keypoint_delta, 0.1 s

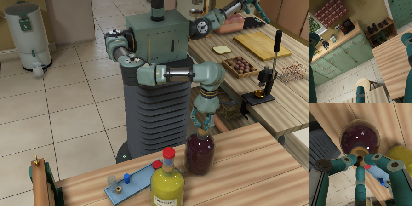R 196 779 834, 0 100 0, -61 0 -79, 16, tips 0 -16 147, 14 8 147, -14 8 147. L 451 438 1163, 34 23 -91, -94 4 -34, 142, tips 0 82 147, 71 -41 147, -71 -41 147. Base. Camera 1027, 0 63 78, 100 0 0

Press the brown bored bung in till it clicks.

R500500500490500487510500513t500514493i482489489m519489489 L500500500500500500500500500 B500500500
